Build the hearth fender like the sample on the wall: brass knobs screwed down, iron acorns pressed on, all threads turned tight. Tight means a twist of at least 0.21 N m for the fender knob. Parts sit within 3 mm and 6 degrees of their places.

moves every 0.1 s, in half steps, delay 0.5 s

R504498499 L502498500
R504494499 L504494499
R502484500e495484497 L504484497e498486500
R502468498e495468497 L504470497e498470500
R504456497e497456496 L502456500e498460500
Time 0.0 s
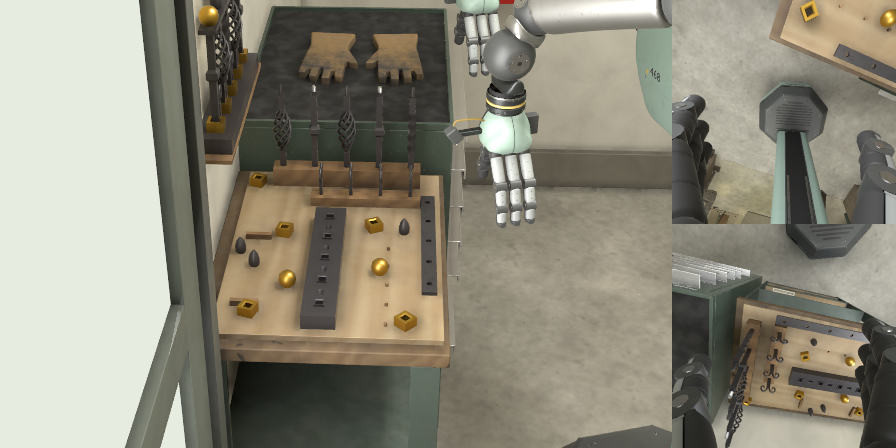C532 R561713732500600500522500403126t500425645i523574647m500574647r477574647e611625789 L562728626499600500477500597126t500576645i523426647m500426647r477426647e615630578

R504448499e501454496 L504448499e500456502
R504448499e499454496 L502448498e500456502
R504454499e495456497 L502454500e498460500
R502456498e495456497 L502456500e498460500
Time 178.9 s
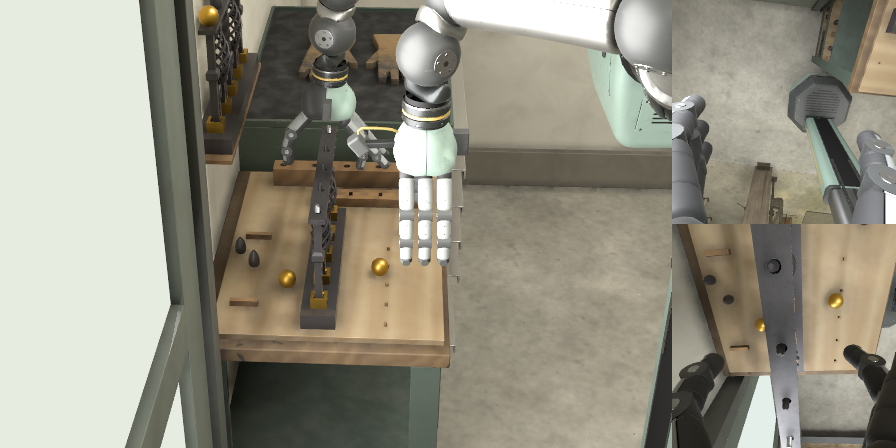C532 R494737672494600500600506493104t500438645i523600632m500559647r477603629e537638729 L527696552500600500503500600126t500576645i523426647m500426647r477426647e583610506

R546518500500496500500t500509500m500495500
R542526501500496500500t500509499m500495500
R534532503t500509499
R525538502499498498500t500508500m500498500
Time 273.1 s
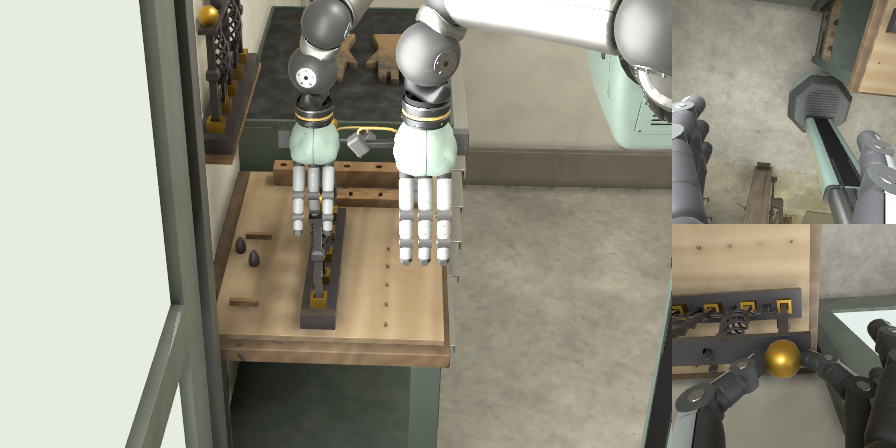C532 R489738637500600500494500400022t500479644i523577645m500518646r477585643e529639694 L526696552500600500503500600126t500576645i523426647m500426647r477426647e583611506

R504492500500548500500e500500489
R503492501500546500500
R503492501500530500500
hold
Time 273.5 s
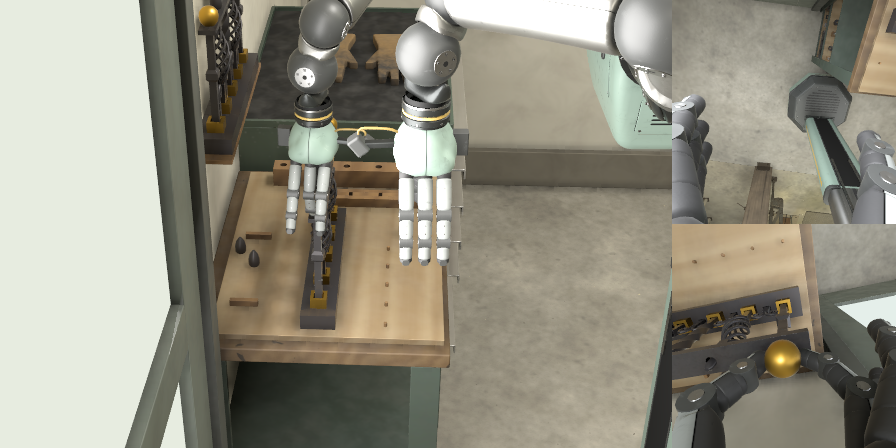C532 R489739637500600500477500403022t500479644i523577645m500518646r477585643e529640694 L526696552500600500503500600126t500576645i523426647m500426647r477426647e583611506

hold
hold
R504490500t500516494m500476490
Rt500501500m500499500e501490488
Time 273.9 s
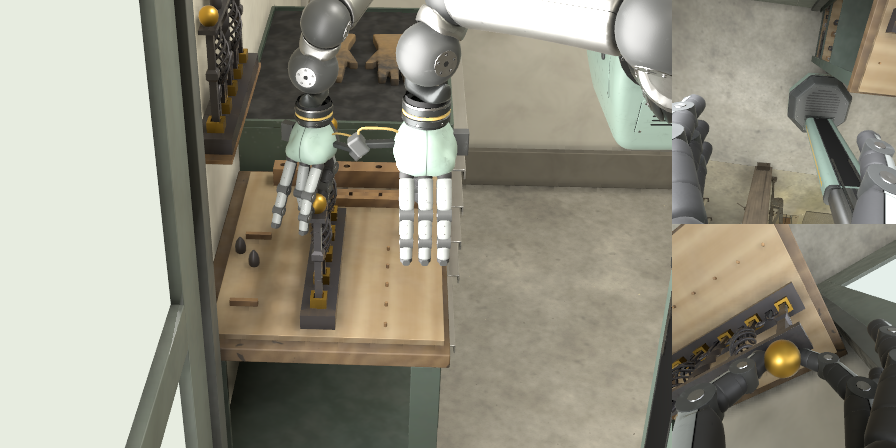C532 R489738637500600500448500415022t500478644i523577645m500518646r477585643e529640694 L526696552500600500503500600126t500576645i523426647m500426647r477426647e583611506

Rt500499500m500501500
hold
Rt500500499m500499499
R503496503t500500499i500502499m500500499r500501499
R502488504t500497499i500503499m500505499r500502499
R504478505t500492500i500514493m500510500r500510493e504478494
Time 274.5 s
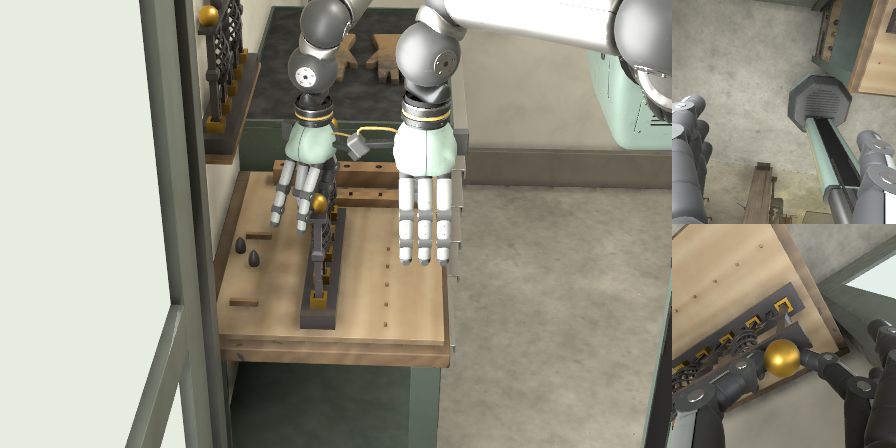C532 R489738637500600500447500415026t500477645i523577645m500520647r477585643e530638694 L526696552500600500503500600126t500576645i523426647m500426647r477426647e583611506

R509472505t500491500i500517491r500513491
R515474504500498500500t500495500i500516490
R525480507500496500500i500511492m500502500
R531488511499494503500r500504496
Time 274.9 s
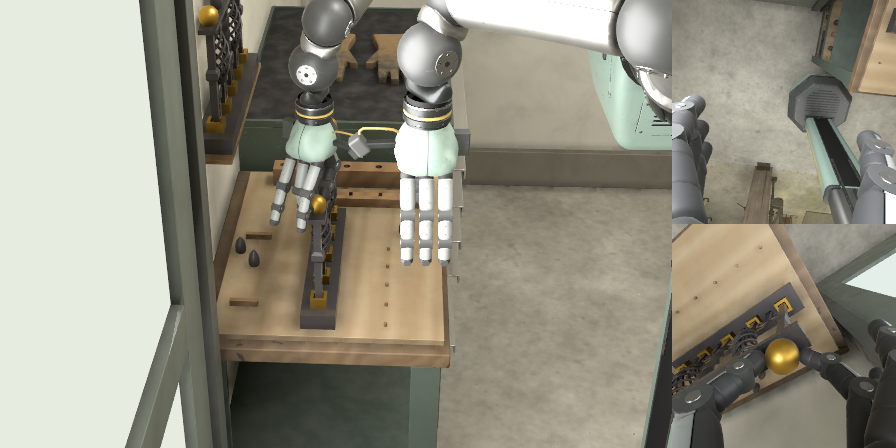C532 R490737636500600500446500416028t500475645i523578645m500521647r477585643e530638693 L527696552500600500503500600126t500576645i523426647m500426647r477426647e583611506

R532494514499492503500r500504496
R533498516500492500500i500503497
R534504518500494500500r500506495
R534508518500494500500i500503497
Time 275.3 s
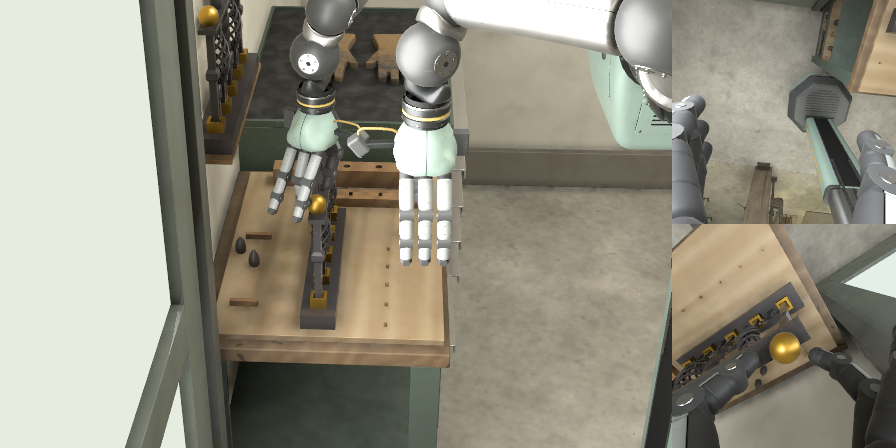C532 R491732636500600500446500416044t500468645i523595636m500530647r477595636e531634694 L527696552500600500503500600126t500576645i523426647m500426647r477426647e583611506

R533512521500494500500r500506495
R533514525500494500500r500502498
R542526536500492500500r500501499
R550538550498492501500i500504496r500501499e506514550
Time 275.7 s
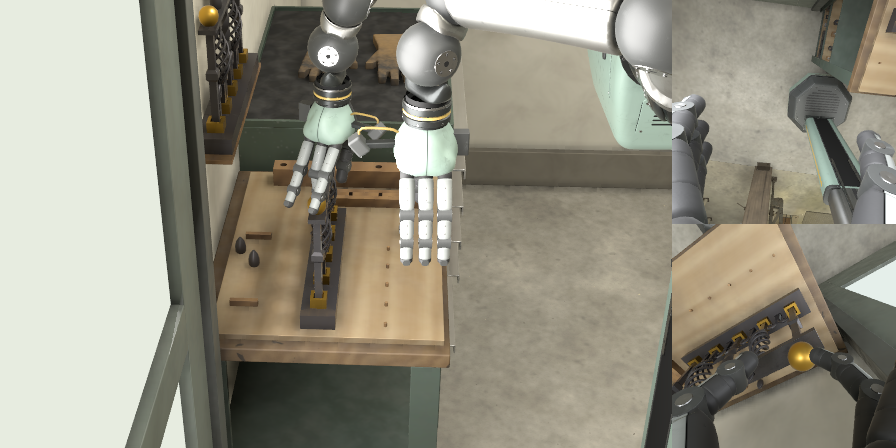C532 R497731639499600500451499413045t500468645i523600631m500530647r477597634e531632700 L527696552500600500503500600126t500576645i523426647m500426647r477426647e583610506

R552550565
R549556572
R543560577499502498500
R535562581500506500500
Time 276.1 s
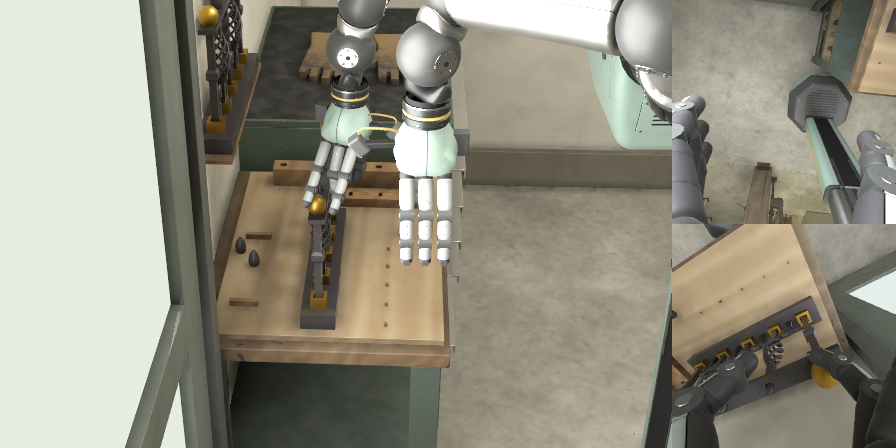C532 R504733643498600500455499411045t500468645i523600632m500530647r477602630e532633706 L527696552500600500503500600126t500576645i523426647m500426647r477426647e583611506

R532562582502510499500
R531562580501510497500
R529562581499510498500
R526560580500510500500
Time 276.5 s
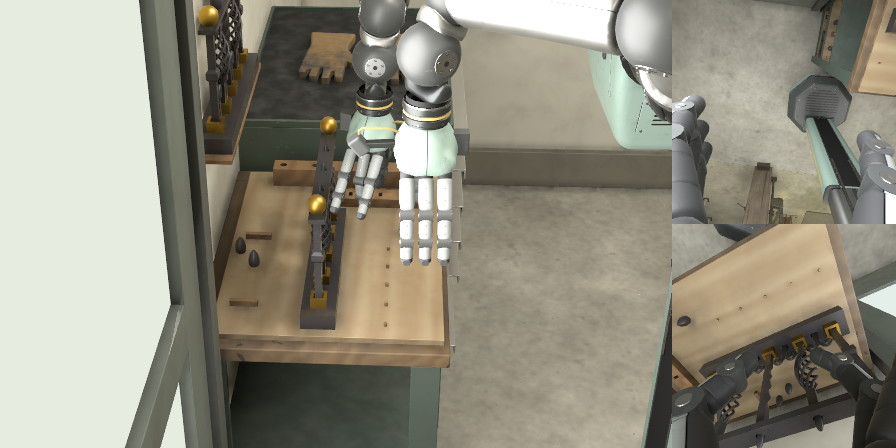C532 R515745657498600499458498409045t500468645i523600631m500530647r477601631e535640723 L527696552500600500503500600126t500576645i523426647m500426647r477426647e583611506

R527562582500510500500
R526562580500512500500r500502498
R524562581500512500500
R523558577500510500500e549546553
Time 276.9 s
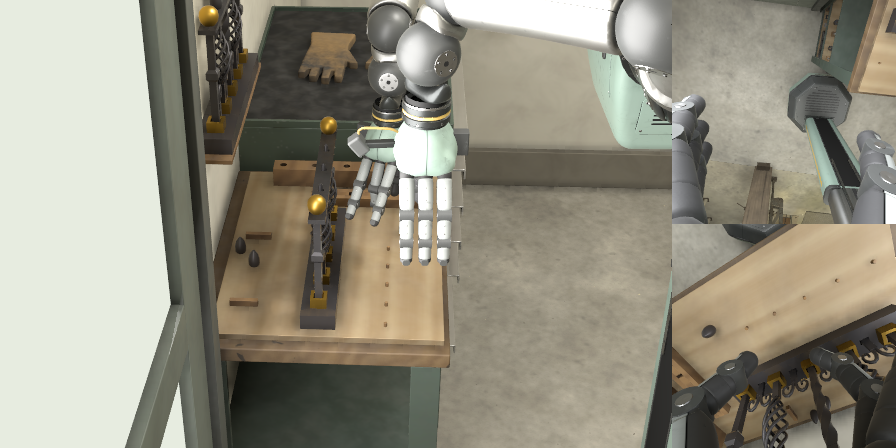C532 R521758673499600500453499412045t500468645i523600631m500530647r477601631e538646734 L527696552500600500503500600126t500576645i523426647m500426647r477426647e583611506

R521548563500508500500e549548548
R516534547500506500500
R509518525
Rr500503497
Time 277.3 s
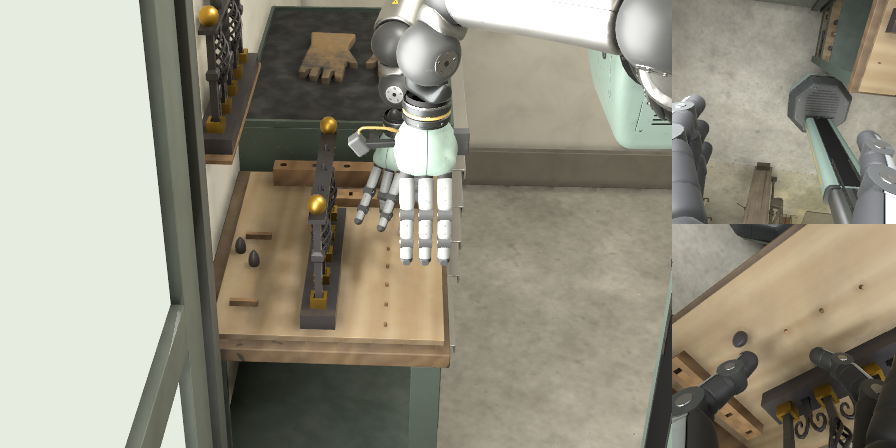C532 R528773693500600500445500417045t500468645i523600631m500530647r477601631e549657750 L527696552500600500503500600126t500576645i523426647m500426647r477426647e583611506

R502498499
hold
hold
hold
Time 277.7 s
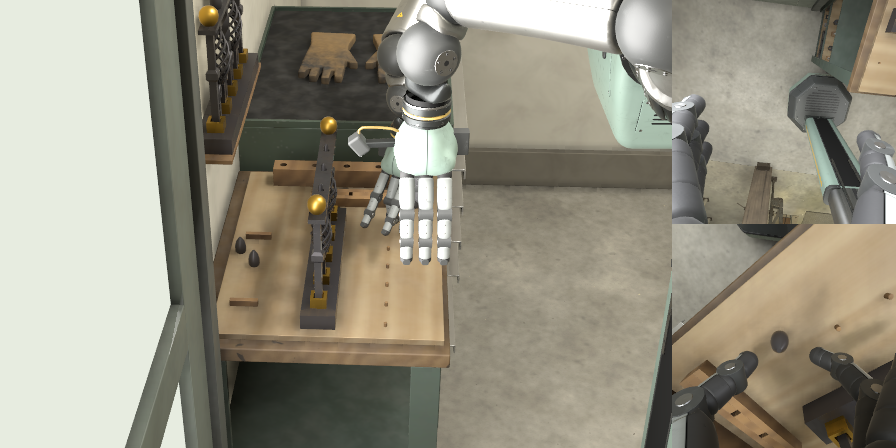C532 R532783705500600500440500420045t500468645i523600631m500530647r477601631e557664757 L527696552500600500503500600126t500576645i523426647m500426647r477426647e583611506

R502500499
R501502497
R501502497
hold
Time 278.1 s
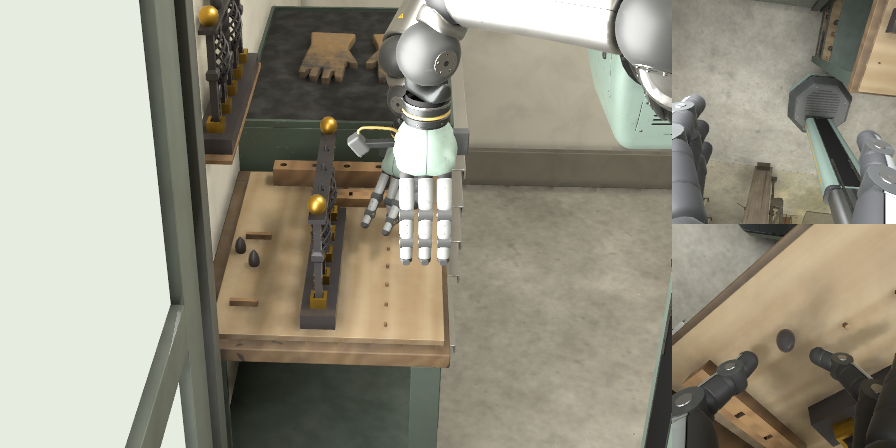C532 R532783705500600500440500420045t500468645i523600631m500530647r477601631e557664757 L526696552500600500503500600126t500576645i523426647m500426647r477426647e583611506

hold
R502512499i500502498m500499500r500502498
R502524499498502501500t500504500m500496500
R502530499
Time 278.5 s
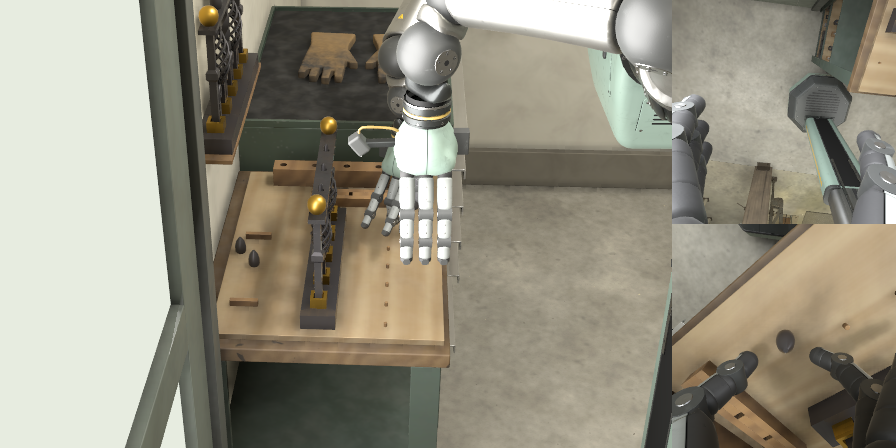C532 R532783705500600500440500420045t500468645i523600631m500530647r477601631e557664757 L527696552500600500503500600126t500576645i523426647m500426647r477426647e583611506

R502528499t500501500i500503497m500499500
R502520499t500507499i500502498m500488497r500501499
R502512499t500501500i500504497m500499500r500503497
Rt500505499i500503497m500493498r500502498
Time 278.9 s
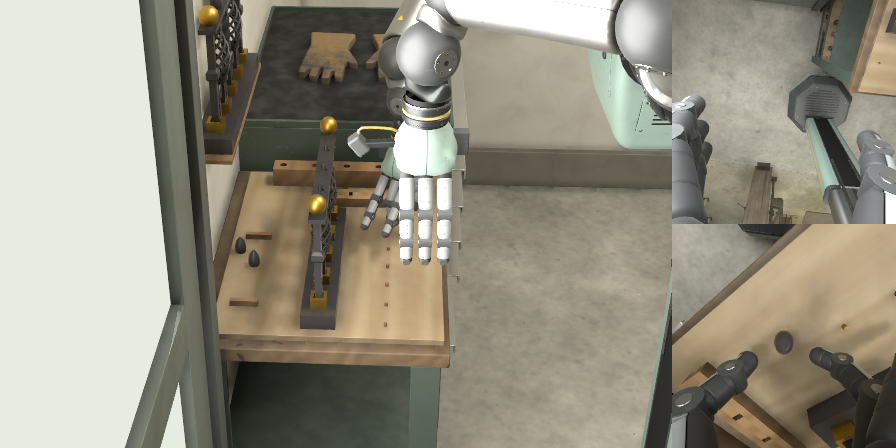C532 R532785705500600500440500420045t500468645i523600632m500530647r477600631e556666756 L527696552500600500503500600126t500576645i523426647m500426647r477426647e583611506

Rt500500501i500504496m500504502r500504496
Ri500502498m500504501
hold
Rt500501500m500498500r500503497
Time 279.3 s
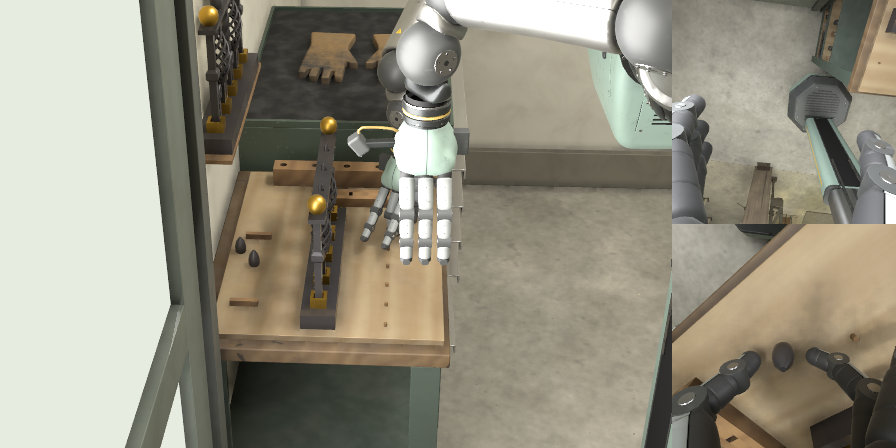C532 R532791705500600500440500420036t500471644i523599633m500525646r477600632e556668755 L527696552500600500503500600126t500576645i523426647m500426647r477426647e583611506

R503500501t500505500m500495500
R503502501500498500500
Rt500505500m500495500
Rt500505500m500495500
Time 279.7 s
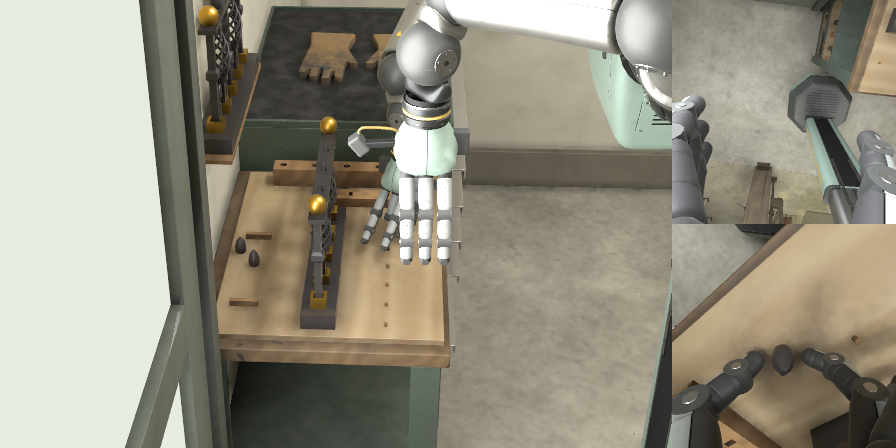C532 R532791705500600500440500420033t500473645i523602629m500524646r477599632e556669755 L527696552500600500503500600126t500576645i523426647m500426647r477426647e583611506

Rt500505500m500495500
Rt500505500m500495500
Rt500505500m500495500
Rt500503499m500496499
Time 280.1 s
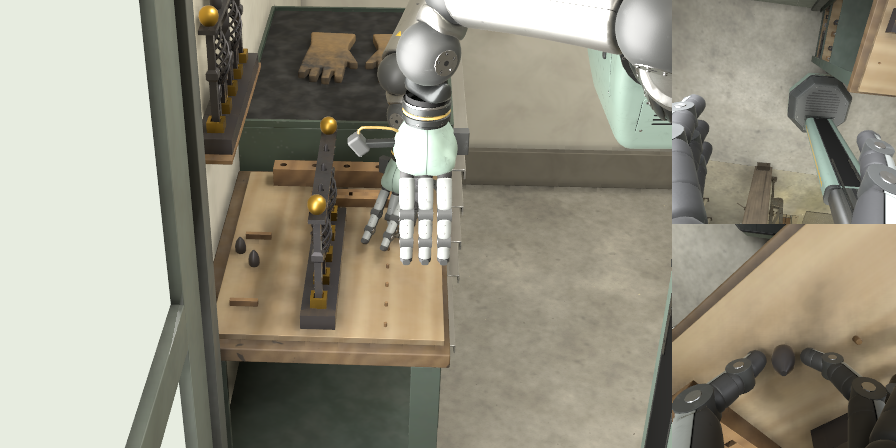C532 R532792705500600500440500420027t500477645i523603629m500521646r477599633e556669755 L527696552500600500503500600126t500576645i523426647m500426647r477426647e583611506

Rt500508497i500496504m500487495r500502499
R503494501t500514494i500494505m500479490r500498501
R502472499501502502500t500515493i500494505m500477488r500495504
R501444497501504502500t500516493i500494505m500476489r500494505e501468506
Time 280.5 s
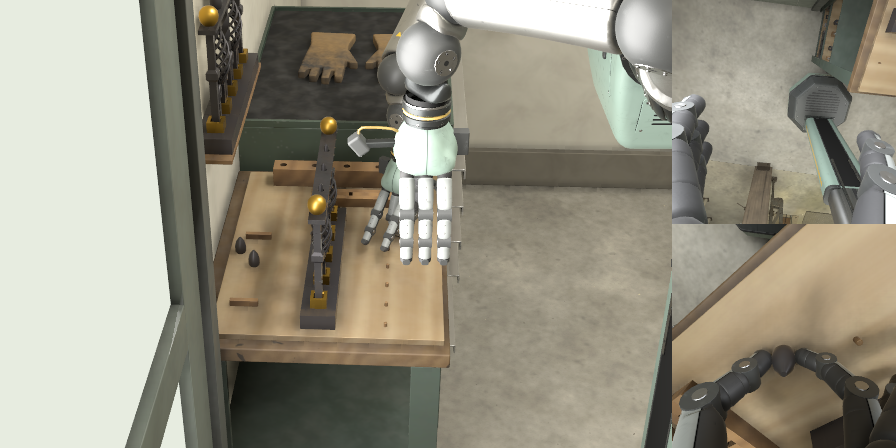C532 R532792705500600500440500420018t500481645i523603629m500517647r477598633e556669755 L527696552500600500503500600126t500576645i523426647m500426647r477426647e583611506

R497420493501516502500i500494505r500493505
R494406487501528502500i500493505r500494504
R492402482499532503500t500515494r500496503
R489400481499534503500i500496502r500495503
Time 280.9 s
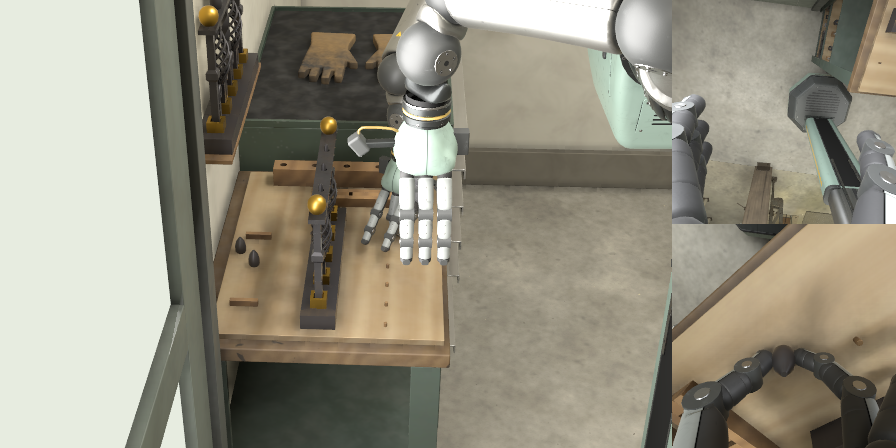C532 R532791705500600500440500420014t500483645i523598633m500515646r477597634e556668756 L527696552500600500503500600126t500576645i523426647m500426647r477426647e583611506

R490406482499534503500i500495503e498454501 Le496498502
R491412484499530503500i500494503r500498501e496452495
R489422485499528503500i500494503r500498501
R487430486499526503500i500495502r500497501
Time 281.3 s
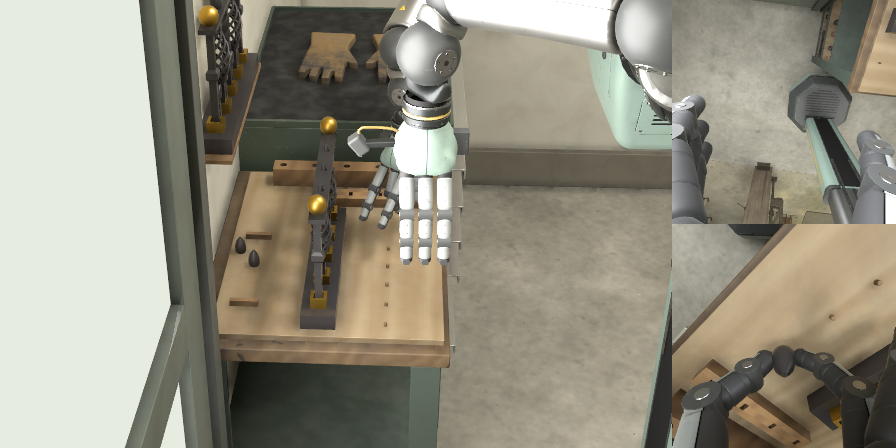C532 R530776703498600500432499427014t500483644i523592638m500515646r477590639e557661758 L527696552500600500503500600126t500576645i523426647m500426647r477426647e583611506

R482434488499526503500i500495502
R475440489500526500500i500495502r500497501e485458480
R462448488499528498500r500496502e479452472
R451456487498530496500e475462467
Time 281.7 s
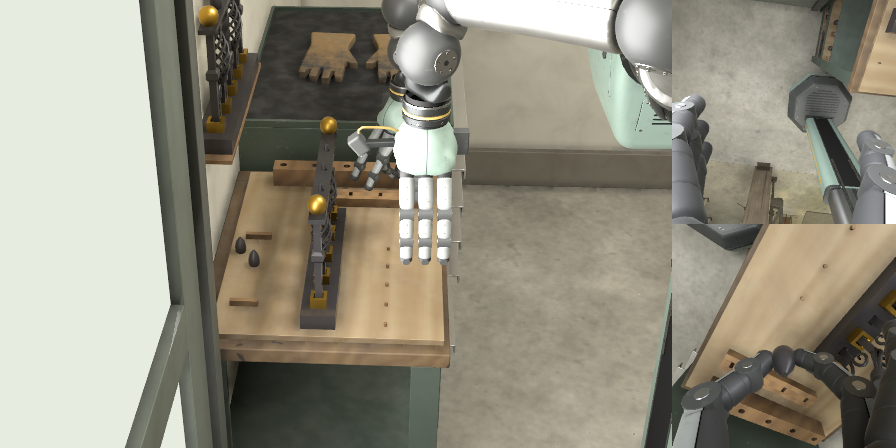C532 R527755699495600500416496446014t500483644i523586641m500515646r477586642e558651759 L527696552500600500503500600126t500576645i523426647m500426647r477426647e583610506

R442466488498530496500e472462462
R434472489498530496500e471462458
R424474490498532496500
R419476490500534496500
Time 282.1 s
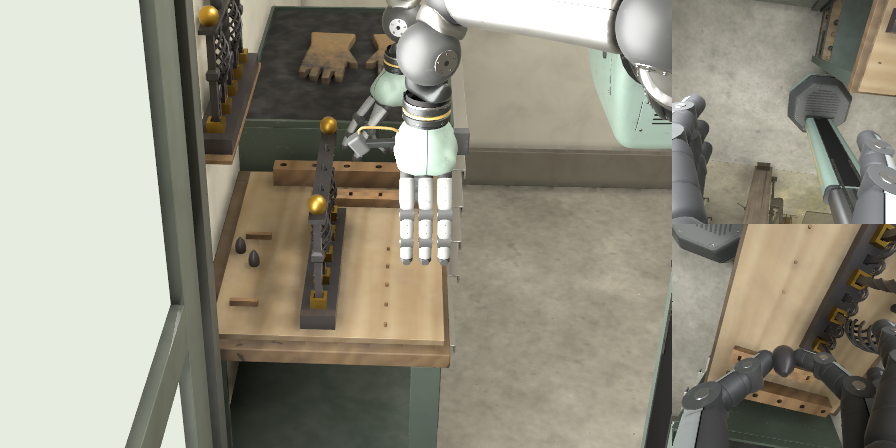C532 R523741696494600500407494464014t500483644i523579644m500515646r477582643e557643757 L527696552500600500503500600126t500576645i523426647m500426647r477426647e583610506

R432488490500528496500
R456500493499520498500
R479502496
Rr500499500
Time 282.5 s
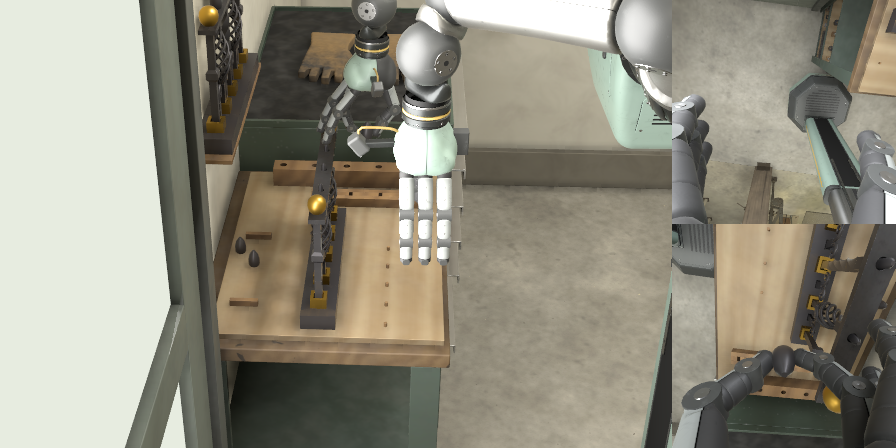C532 R510734693496600500401496486014t500483644i523578645m500515646r477579645e552635750 L527696552500600500503500600126t500576645i523426647m500426647r477426647e583611506

hold
R503498503500500500500
hold
hold
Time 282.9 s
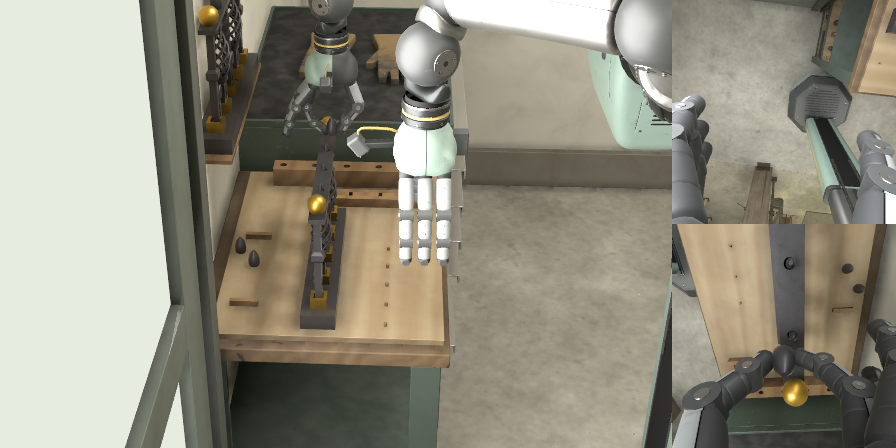C532 R494732691500600500400500508014t500483644i523578645m500515646r477579645e544635740 L526696552500600500503500600126t500576645i523426647m500426647r477426647e583611506

R498512496500500504500
R496522495501500506500
R499522498
R502518499
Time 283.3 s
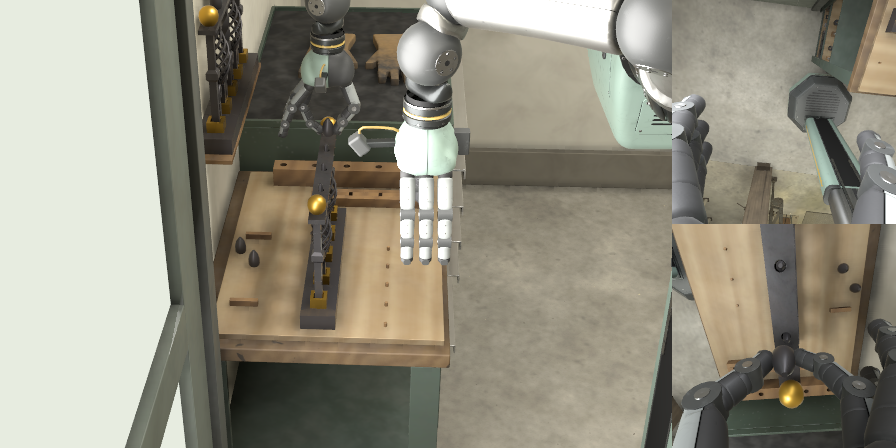C532 R494731691499600500400499508014t500483644i523578645m500515646r477578645e544635740 L527696552500600500503500600126t500576645i523426647m500426647r477426647e583611506

R503516501498500501500
R503516501
hold
R503502501
